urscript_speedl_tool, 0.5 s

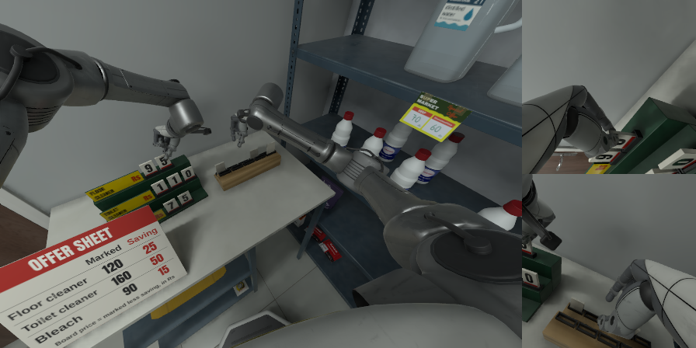R -95 452 596, -22 97 -14, -54 0 84, 14, tips 15 30 134, 16 73 135, 7 47 80, -11 43 71. L -360 467 529, -41 87 -27, 66 8 -75, 0, tips 17 -40 134, 18 -56 136, 7 -48 67, -12 -47 60. Base. Camera 657, 0 73 68, 100 0 0

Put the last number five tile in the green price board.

speedl(in_tool([0.000, 0.000, 0.000, 0.00, 0.00, 0.00]), a=5) # right
rq_move(222) # right
set_thumb([0.000, 0.000, 0.000]) # right
set_index([0.000, 0.000, 0.000]) # right
set_middle([0.000, 0.000, 0.000]) # right
set_ring([0.000, 0.000, 0.000]) # right
speedl(in_tool([0.003, 0.002, 0.005, 0.00, 0.00, 0.00]), a=5) # left
rq_move(254) # left
set_thumb([-0.005, 0.028, 0.015]) # left
set_index([-0.007, -0.028, 0.017]) # left
set_middle([0.000, 0.000, 0.000]) # left
set_ring([0.000, 0.000, 0.000]) # left
set_base([0.000, 0.000, 0.000])
